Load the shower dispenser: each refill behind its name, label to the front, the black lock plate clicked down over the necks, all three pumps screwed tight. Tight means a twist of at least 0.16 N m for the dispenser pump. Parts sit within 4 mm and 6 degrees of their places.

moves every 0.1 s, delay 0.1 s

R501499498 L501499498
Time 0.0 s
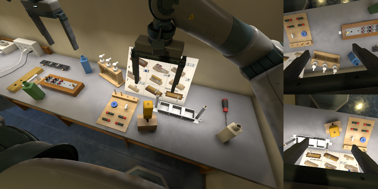C551 R512584329500600500405500531128e588552320 L409574383500600500405500531128e365502309

hold
L499499498
L497498497
L495498496
L493498494
L491499492e496501494
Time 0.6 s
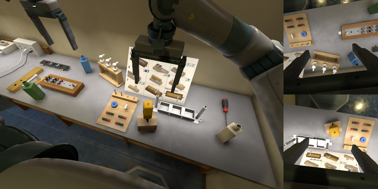C551 R512584329500600500405500531128e588552320 L407574382500600500405500531128e364503308

L488499491e495501493
L486499490e493502491
L485500489e491504490
L484502488e490506489
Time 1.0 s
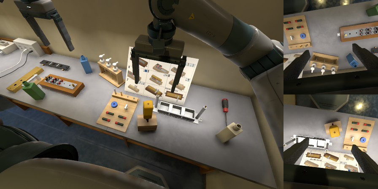C551 R512584329500600500405500531128e588552320 L403574380500600500405500532128e361504304

L483503487e489507487
L482504485500500500500e488509486
L482504484500500499500e488510486
L482506483e487512485
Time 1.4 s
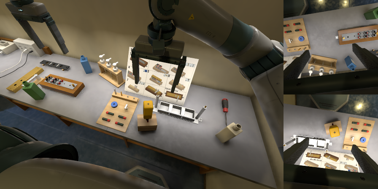C551 R512584329500600500405500531128e588552320 L397575376501600500405501531128e357508299

L483508482499501499500e487514486
L484510482499502499500e487516487
L486511482499502498500e488517487
L489513482498503498500
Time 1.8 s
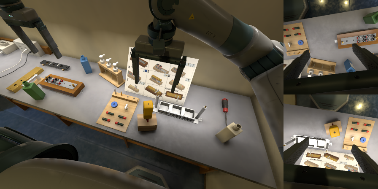C551 R512584329500600500405500531128e589552321 L391579371503600500406503533128e351513293

L491514481498503498500
L494516482498504498500
L497517483499505497500e489526492
L500518484499506497500e490528495
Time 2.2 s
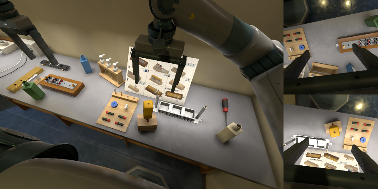C551 R512583329500600500405500531128e589552321 L388584365506600498407506536128e347521289

L503518485499507497500e491529497
L506519487498508497500e493530501
L509519488499509497500e494531502
L512518490499510497500e496532506
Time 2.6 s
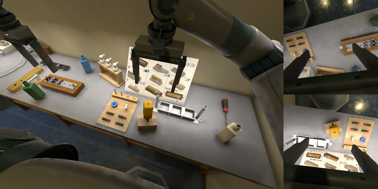C551 R512584329500600500405500531128e589552321 L389591361510599496411510544128e344530287

L516517491499510498500e497532508
L518516493499511498500e499531511
L520515494500512498500e501531514
L522513496500512498500e502529515
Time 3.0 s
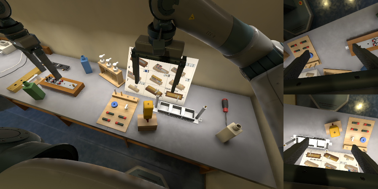C551 R512584329500600500405500531128e589552321 L394597358512599494417513555128e344539289

L523511497501512499500e503526516
L524509498501513499500e505523519
L525507499501513499500
L525505500502513500500
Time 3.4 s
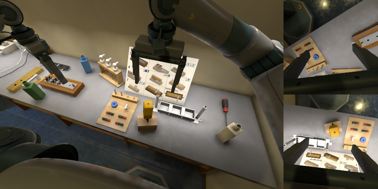C551 R512584329500600500405500531128e589552321 L401601358513599493426514566128e345547294

Re499500501 L524504500502513501500e508516520
L524502501502513501500
L523501501502513501500
L522500501502512501500e510513522
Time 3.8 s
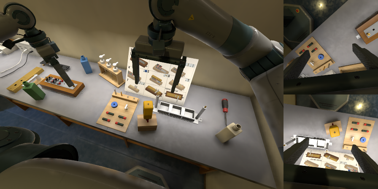C551 R512584329500600500405500531128e588553321 L409603358511599493438512577128e348553301

L520498502503512502500
L519496502503511502500e509502519
L518495502503511502500
L516495502503510503500e508494517
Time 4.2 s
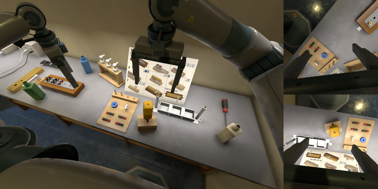C551 R512584329500600500405500531128e588552320 L416603359508600494449509585128e351555307

L515495501503509503500e508493516
L513494501503508503500e507492514
L512494501502508502500e508494514
L510495501502507502500
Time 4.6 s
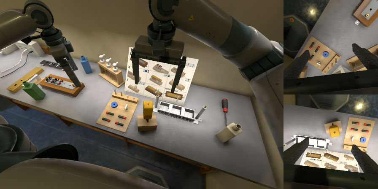C551 R512584329500600500405500531128e588552321 L421601360504600497458504591128e353552312

L509495500502506502500
L507496500502505502500
L506496500501504502500
L505496500501503501500e504498507
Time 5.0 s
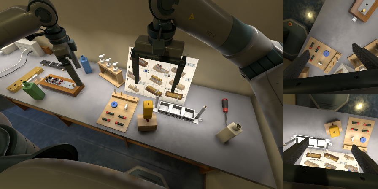C551 R512584329500600500405500531128e588552321 L423600361501600499465501594128e355552314

L504497500501502501500e503498505
Le501498503
hold
hold
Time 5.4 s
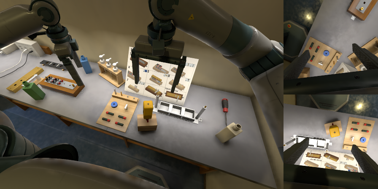C551 R512584329500600500405500531128e588552321 L424599361500600500467500594128e356551315

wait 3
L501498498
L501497497
hold
hold
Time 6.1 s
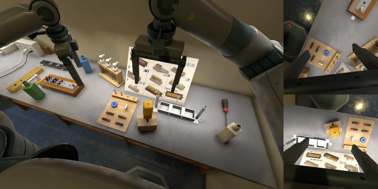C551 R512584329500600500405500531128e588552321 L425599361500600500467500594128e356551315

hold
hold
B498505497
B494516492
B489528486
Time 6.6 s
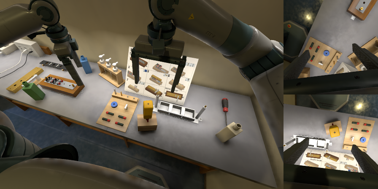C551 R511584329500600500405500531128e586552321 L424598361500600500467500594128e354551315

B485539481
B482547476
B480553473
B479555472
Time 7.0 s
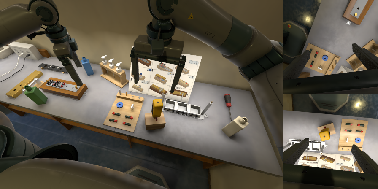C551 R511584329500600500405500531128e588552321 L424599361500600500467500594128e355551315

B480555472
B481553473
B482548475
B485540479
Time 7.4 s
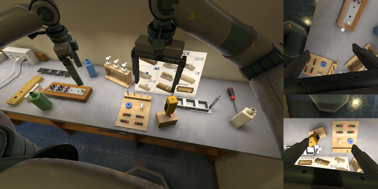C551 R512584329500600500405500531128e589552320 L425599361500600500467500594128e357551315

R502499498 B489530485
B493518491
hold
hold
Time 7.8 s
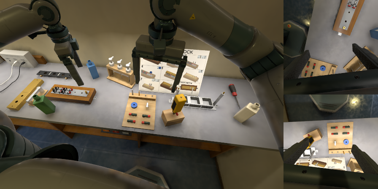C551 R513584329500600500405500531128e590552320 L426599361500600500467500594128e358551316

L503498498
hold
hold
hold
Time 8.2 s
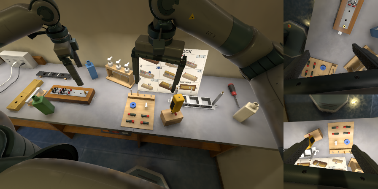C551 R512584329500600500405500531128e588552321 L424599361500600500467500594128e355551315

hold
hold
R505500499500502500497 L499499498500500500494
R517504499500513500500e522487493 L484504496
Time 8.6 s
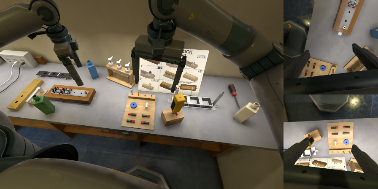C551 R512584329500600500405500532125e588552320 L425599361500600500467500594122e356551315

R533508500500526500496e546469483 L466509493500500500492
R549511501501538500500e564453472 L451514491
R560513501501545500496e568457465 L443515489500500500493
R565514502500548501500e564475463 L440516489
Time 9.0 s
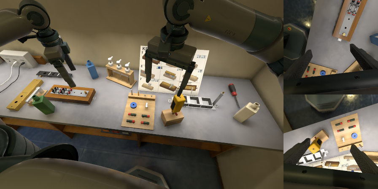C551 R526588330501600501424500565117e606539313 L410603359500600500467500594107e348550302

R566516502500550501496e559493463 L438517489500500501492
R565516503500550501500 L438518489501500501500
R565516503500550500496 L438518490501500501492
R565516502500549500500 L438518488
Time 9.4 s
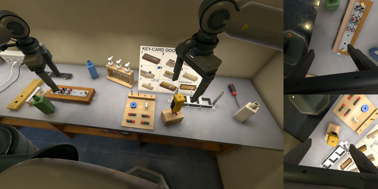C551 R548593331500600500473500596109e626538300 L389610356500600500467500594091e341547285

R565516502500549500496 L438517489501500500493
R565517502500550500500 L437517489
R565517503500550499496 L438517489500499501494
R565516503500550499500 L442516490e496497476
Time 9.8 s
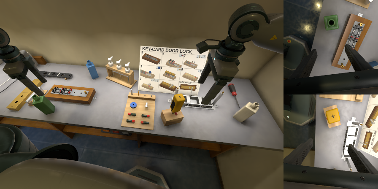C551 R570599333500600500532500595101e640543286 L368616353501600500467500594078e339544272

R565516503500549499496 L450513491
R565516502500549499500 L467508494501500501500
R565517502500550499496
R565516502501550500500 L495500498
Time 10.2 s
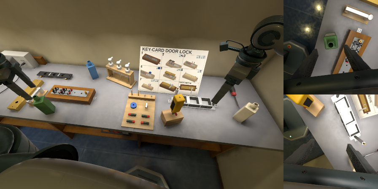C551 R592605334500600499579500561093e650547273 L354621351500600500467500594078e338544267

R566517503501550500496e518507467
R565517502501549499500e516506469
R565516503500549499496e513506473
R565515503500549499500e511506475
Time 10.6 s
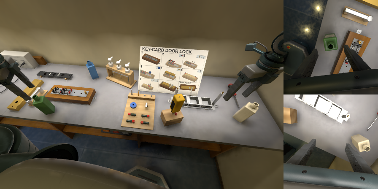C551 R613611336500600500600500506085e656549262 L354620351500600500467500594078e338544267

R565516502500550499496
R565516502500550499500
R564516502501549499497
R560515502501545499500
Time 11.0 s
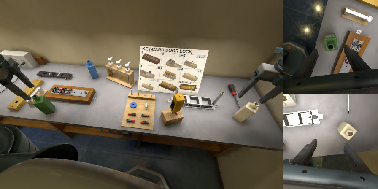C551 R635616337500600499586500449078e659551256 L354620351500600500467500594078e338544267

R552513502501539499500 L501499499
R534508501501526499500
R517504500
R506500499500505499500
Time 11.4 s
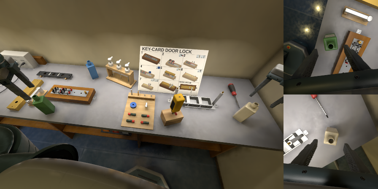C551 R649620338500600500563500422078e659553253 L354620351500600500467500594078e338544267

hold
R500499499500500500500
hold
hold
R499513499501499500500 L501499499500522500500
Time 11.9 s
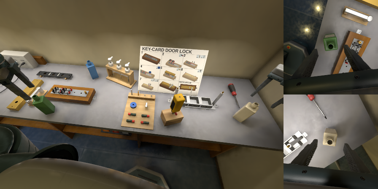C551 R649620338500600499562500422078e659553253 L354620351500600500467500594078e338544267

R498527499 L500499499500544500500
R499540499501499500500 L500499499500560500500
R499546499 L500498499500564500500
R500544499e498515502 L501499499500566501500
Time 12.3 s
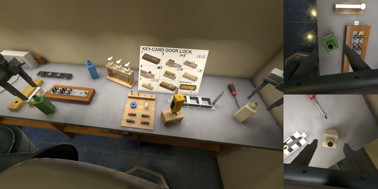C551 R649629338500600500563500422078e659558253 L354620351500600500515500599078e338543267

R500538498 L501499499500566501500
R500530498 L500499498500566500500e500503502
R500524499 L500501498500562500500
R500516499 L500513499500544500500
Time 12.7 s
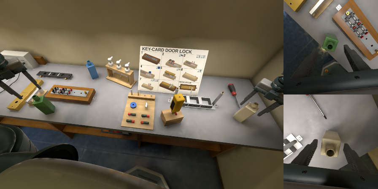C551 R649642338500600500563500422078e658562254 L354620351500600500580500560078e338544267

L500527499500524500500
L500539499
L500545499
L500544499
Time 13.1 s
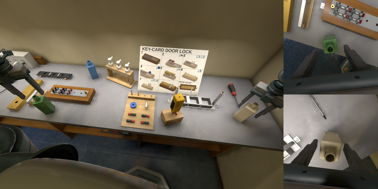C551 R649646338500600500563500422078e658563254 L354630351500600500594500533078e338544269

L500538498
L500531498e501508510
L500524498
L501515500
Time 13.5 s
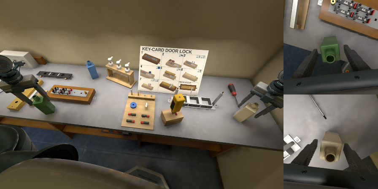C551 R649645338500600500563500422078e658563254 L354643350500600500594500533078e338546272

L500507499
hold
R501499499500500500464 L500499498500500500464
hold
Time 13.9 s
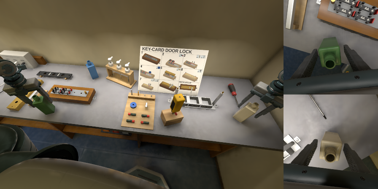C551 R649645338500600500563500422078e658563254 L354646351500600500594500533078e338546273

hold
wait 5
R500499498
hold
hold
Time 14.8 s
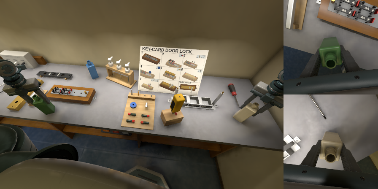C551 R649645338500600500563500422052e658562254 L354646350500600500594500533052e338546273

hold
R500482499 L500482499
R500464499 L500465499
R501444499 L500446500
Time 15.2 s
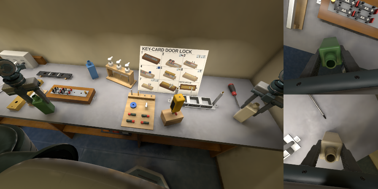C551 R649641338500600500563500422052e659561253 L353642350500600500594500533052e338545271

R499435498500502500500 L503437499
R492436501500514500500 L514438499500498500500
R483444505500528500500 L529446501500496500500
R475460508500542500500e495483515 L546463503500493500500e502504515
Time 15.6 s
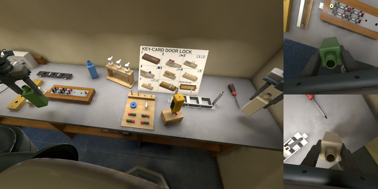C551 R646620339500600501552500414052e659553254 L357622351500600500594500535052e338544269

R471474509500549500500e494488517 L559478504500491500500e503507523
R471484508500548500500e494492516 L566488504500490500500e504509529
R475489507500541501500e494494514 L568492503500490499500
R484493503500527501500e496499510 L568492503500490499500
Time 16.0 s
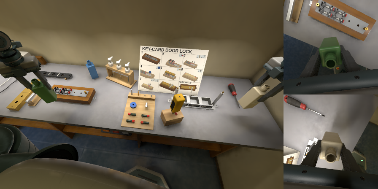C551 R637613341501600500500500400052e657549258 L378616352499600500589501545052e339546276

Re497500506 L568492504500490499500
L568492504500490500500
L568493504500490500500
L568492504500490499500
